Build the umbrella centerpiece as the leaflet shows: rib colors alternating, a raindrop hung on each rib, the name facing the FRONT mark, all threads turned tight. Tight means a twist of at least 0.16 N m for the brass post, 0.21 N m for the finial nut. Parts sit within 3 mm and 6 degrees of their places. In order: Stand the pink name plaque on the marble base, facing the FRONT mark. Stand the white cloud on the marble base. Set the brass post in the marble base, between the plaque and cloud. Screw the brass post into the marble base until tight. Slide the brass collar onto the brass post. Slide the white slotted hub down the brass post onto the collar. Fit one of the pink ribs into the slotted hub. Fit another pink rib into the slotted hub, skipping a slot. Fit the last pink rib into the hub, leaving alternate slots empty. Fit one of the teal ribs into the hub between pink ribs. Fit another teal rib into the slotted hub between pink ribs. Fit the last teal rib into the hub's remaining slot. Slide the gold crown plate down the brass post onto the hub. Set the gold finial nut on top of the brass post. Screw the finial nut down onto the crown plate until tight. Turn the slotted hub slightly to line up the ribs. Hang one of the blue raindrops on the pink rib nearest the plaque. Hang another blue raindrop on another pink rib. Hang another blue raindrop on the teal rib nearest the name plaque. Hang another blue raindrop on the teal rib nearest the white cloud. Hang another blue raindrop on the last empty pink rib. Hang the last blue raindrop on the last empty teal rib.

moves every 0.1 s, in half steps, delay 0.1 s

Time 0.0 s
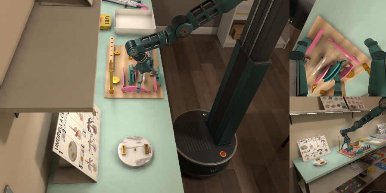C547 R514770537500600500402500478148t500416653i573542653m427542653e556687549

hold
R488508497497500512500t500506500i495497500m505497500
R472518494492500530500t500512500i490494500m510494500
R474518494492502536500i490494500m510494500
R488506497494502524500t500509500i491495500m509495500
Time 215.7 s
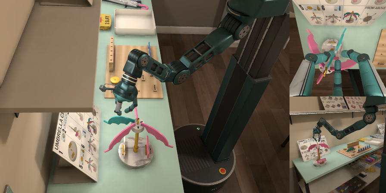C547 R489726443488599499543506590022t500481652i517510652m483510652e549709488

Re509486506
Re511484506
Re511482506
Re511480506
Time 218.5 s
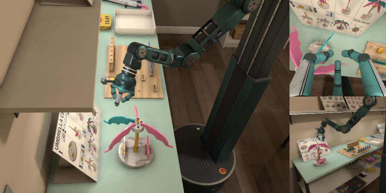C547 R484727461475597504520502598025t500479652i518510652m482510652e558695502

R485520629524450523500
R491524628524450523500
R500530628527450521500
R506534629527450519500
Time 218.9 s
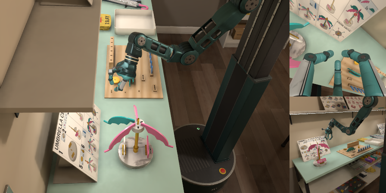C547 R480730487457590507487486598025t500479652i518510652m482510652e562701515

R510536628529450519500
R516540625529450517500
R523546622532448516500
R528550619532448514500
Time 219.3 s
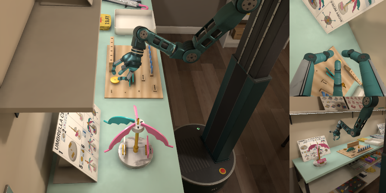C547 R482738514443582506457465583025t500479652i518510652m482510652e569707526

R532554615532450514500
R537558612530450513500
R544562609532450512500
R549564604533450508500
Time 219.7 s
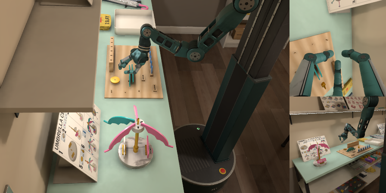C547 R488748537434575500437444554025t500479652i518510652m482510652e578712534

R552566599533452508500
R549566588532456506500
R548562575528460505500
R535546553522470502500
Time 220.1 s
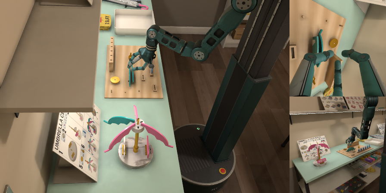C547 R498762558431572493428432517025t500479652i518510652m482510652e586714539

R523532532514482500500
R508514514
R501504504502498500500
hold
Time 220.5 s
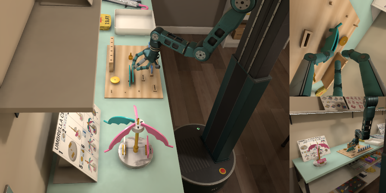C547 R504769566431572490428431499025t500479652i518510652m482510652e589715540

hold
hold
hold
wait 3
R500516498
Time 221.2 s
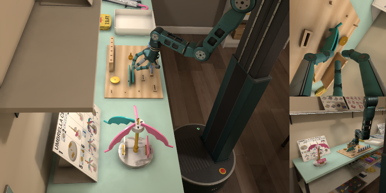C547 R504769566431572490428431499025t500479652i518510652m482510652e589715540

R501534496
R501544496
R501540496502500500500
R500530498
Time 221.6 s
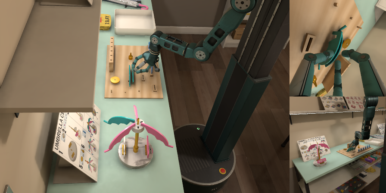C547 R504776565431572490428431499025t500479652i518510652m482510652e588715540

R500518498
R500508500
R500506500
hold
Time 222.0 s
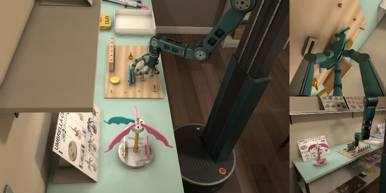C547 R503779565431572490428430498025t500479652i518510652m482510652e588715540

R502506498
R506504499
R508504499
R512504500
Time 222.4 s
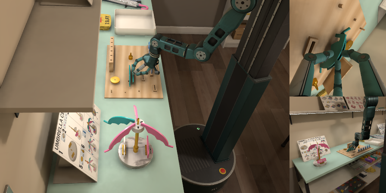C547 R504779565431571491428430498025t500479652i518510652m482510652e589715539

R512504500m500500501
hold
R502500500
R492500499
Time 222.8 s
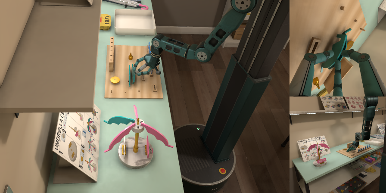C547 R506779565431571491428430498025t500479652i518510652m482510653e590716539

R484500499
hold
R496502499
R498510500
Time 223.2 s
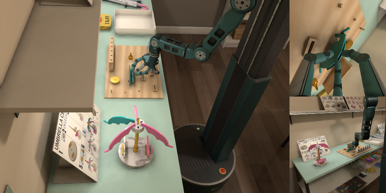C547 R503778565431572491428431498025t500479652i518510652m482511653e588715540

R494518499
R494526499
R496532499
R500534498
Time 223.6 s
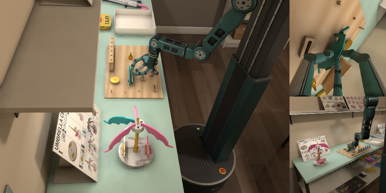C547 R501779565429570491430429497025t500479652i518510652m481511652e587714540

Rm502499500
R512528500
hold
hold
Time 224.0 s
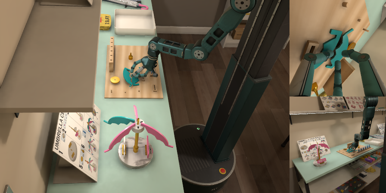C547 R502783565431572491428430498025t500479652i518510652m482510653e586714540

Rt500503500i498499500m503498500
R500498498t500505500i496497500m504497500
hold
Rt500505500i495497500m505497500
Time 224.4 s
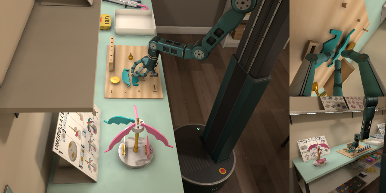C547 R502783565431572491428431498019t500482652i516509653m485509653e586714541

Rt500505500i495497500m505497500
Rt500505500i495497500m505497500
Rt500505500i495497500m505497500
Rt500505500i495497500m505497500
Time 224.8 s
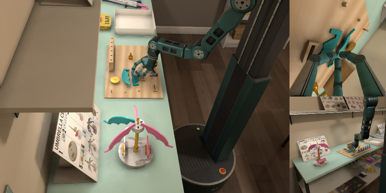C547 R502783565431572490428431498007t500488652i510506653m490506653e586714541

Rt500505500i495497500m505497500
Rt500505500i495497500
R500498500t500503499i496497498m505497498
R506490499t500505498i493496496m507496496
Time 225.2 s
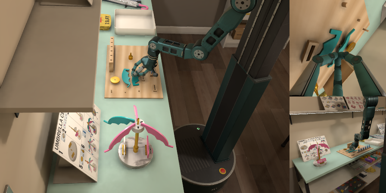C547 R502783565431572490428431498000t500492653i507504654m493504654e586714541

R514480500t500506497i493496496m508495496
R526464503
R532454502
R530458501t500505498
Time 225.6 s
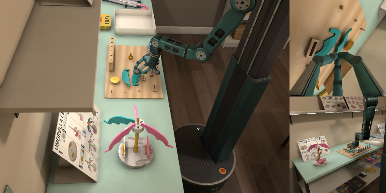C547 R505778565431572491428431498000t500492653i507504654m494504654e589715539

R520470502
R510484502
hold
Ri493496496
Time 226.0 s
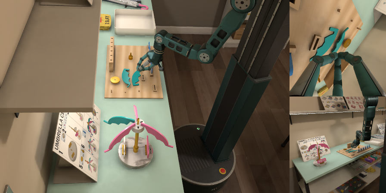C547 R509772565431572491428431498000t500492653i507504654m494504654e594717538

Rm507496496
Rt500504497i494496496m506496496
Rt500493502i504502501m496502501
Rt500470506i523514506m477513506
Rt500441505i548528505m452528505
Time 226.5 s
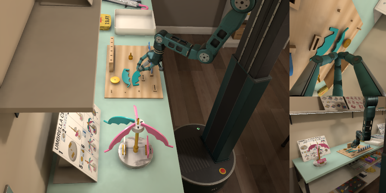C547 R509772565431572490428431498003t500489654i508505654m492505654e594717538

Rt500439500i558534499m439535498
Rt500454494i546526494m453527493
Rt500476494i526515493m473516492
Rt500488495i512507495
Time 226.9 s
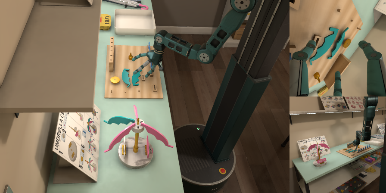C547 R509772565431572490428431498135t500423656i565538656m434538655e594717538

Rt500493498
hold
hold
R487494502497508495500t500510500i497498500m503498500
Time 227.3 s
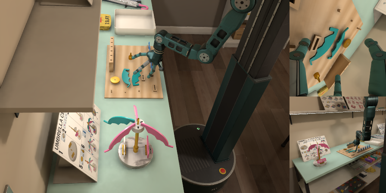C547 R509772565431572490428431498148t500414653i573542652m428542653e594717538

R471484505493520493500t500514500i492495500m508495500
R448468509487540483500i489494500m510494500
R431458510482558476500t500508500i490494500m509495500
R423444511477572471500t500506500i490494500m509495500
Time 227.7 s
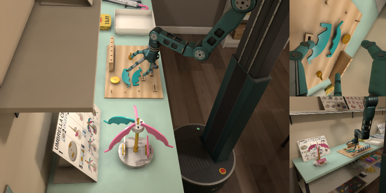C547 R502768567436577499424437517130t500427653i564537653m436537653e587715540

R426440507475580467500t500505500i490494500m509495500
R434436505475582467500t500505500i490494500m509495500
R443436500475582467500t500506500i490494500m509495500
R458438497473582467500t500507500i490494500m510495500
